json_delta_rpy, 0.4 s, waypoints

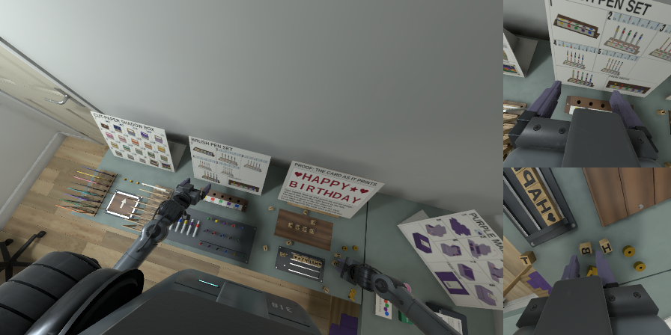R 130 -467 55, 0 0 -100, 97 -23 0, 33. L 312 300 229, 67 0 -74, 0 -100 0, 94. Base. Camera 210 14 1005, 30 8 -95, 26 -97 0

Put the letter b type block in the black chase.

{"right": {"position": {"x": 0.6, "y": -0.4, "z": -10.8}, "rotation": {"roll": -0.1, "pitch": 0.0, "yaw": 0.1}}, "left": {"position": {"x": 0.2, "y": 0.1, "z": 0.1}}}
